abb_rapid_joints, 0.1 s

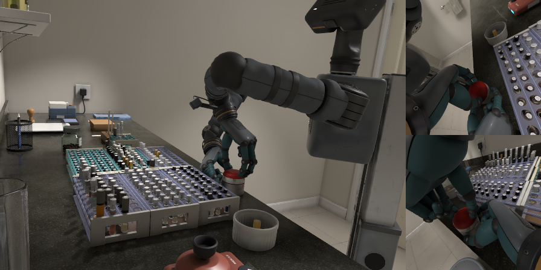R joints 98 8 -136 86 -156 -38 -61, 307 123 19, -73 34 -59, 41 91 1, 36, tips 15 12 124, 15 81 125, 6 45 62, -10 43 56, -22 42 51. L joints 105 30 -109 108 126 -100 -133, 297 129 69, 0 0 -100, 89 -46 1, 42, tips 15 -20 125, 24 -75 126, 6 -78 128, -10 -40 66, -21 -39 60. Torso joints 731. Camera 153 969 332, 27 -94 -20, -95 -29 8
T_ROB_R: MoveAbsJ [97.9,8.2,-136.2,86.4,-155.6,-38.1,-60.7], vmax, fine, tool0;
T_ROB_R: g_MoveTo 35.9;
T_ROB_R: Set_thumb [15.0,12.2,124.4];
T_ROB_R: Set_index [14.7,81.5,125.2];
T_ROB_R: Set_middle [6.3,44.8,62.4];
T_ROB_R: Set_ring [-9.8,42.8,55.8];
T_ROB_R: Set_little [-21.8,42.1,50.5];
T_ROB_L: MoveAbsJ [104.7,29.8,-108.9,108.2,125.6,-100.5,-132.9], vmax, fine, tool0;
T_ROB_L: g_MoveTo 41.7;
T_ROB_L: Set_thumb [15.5,-19.6,124.8];
T_ROB_L: Set_index [24.0,-74.6,125.8];
T_ROB_L: Set_middle [6.3,-77.9,128.1];
T_ROB_L: Set_ring [-9.6,-40.0,65.9];
T_ROB_L: Set_little [-21.1,-38.8,59.7];
Set_torso [731.5];

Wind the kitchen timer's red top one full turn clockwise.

T_ROB_R: MoveAbsJ [98.1,8.2,-136.3,86.5,-155.6,-38.3,-60.6], vmax, fine, tool0;
T_ROB_R: g_MoveTo 21.1;
T_ROB_R: Set_thumb [15.1,34.7,120.6];
T_ROB_R: Set_index [17.1,58.2,121.3];
T_ROB_R: Set_middle [6.3,44.8,62.3];
T_ROB_R: Set_ring [-9.9,43.0,55.8];
T_ROB_R: Set_little [-21.5,42.1,50.4];
T_ROB_L: MoveAbsJ [103.8,27.8,-109.4,108.8,123.4,-101.0,-135.4], vmax, fine, tool0;
T_ROB_L: g_MoveTo 28.0;
T_ROB_L: Set_thumb [11.5,-23.6,124.7];
T_ROB_L: Set_index [24.1,-73.3,125.8];
T_ROB_L: Set_middle [7.0,-76.5,129.0];
T_ROB_L: Set_ring [-9.6,-39.9,65.9];
T_ROB_L: Set_little [-20.8,-38.8,59.7];
Set_torso [730.7];
